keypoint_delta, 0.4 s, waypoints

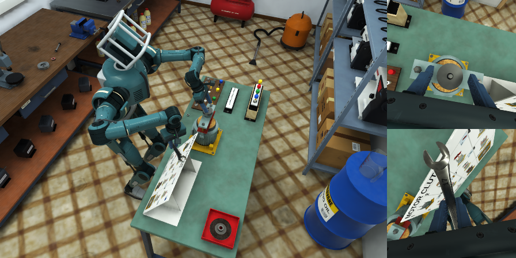R -52 1050 799, -1 100 0, -87 0 -50, 17. L 129 1091 1115, 47 87 -14, -31 1 -95, 67. Base. Camera 2150, 3 76 65, 100 -4 0

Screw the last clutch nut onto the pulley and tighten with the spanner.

R500500500485499492515499509 L482493571451515526460516449
